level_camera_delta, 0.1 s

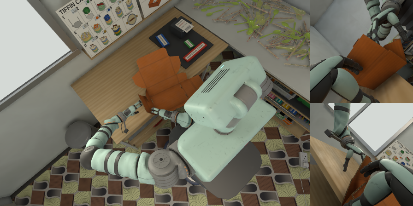R -66 930 273, -47 85 23, -76 -53 38, 72, tips 12 -3 104, 18 82 105, 3 82 105. L -178 946 325, 51 73 45, -55 68 -49, 71, tips 13 2 105, 18 -81 105, 3 -81 105. Base. Camera 1764, -8 93 35, 100 9 0

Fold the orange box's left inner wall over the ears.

R509489496500500500501t500500500i500500500m500501500 L500500500500500500499t500500500i499499500m500500500 B500500500
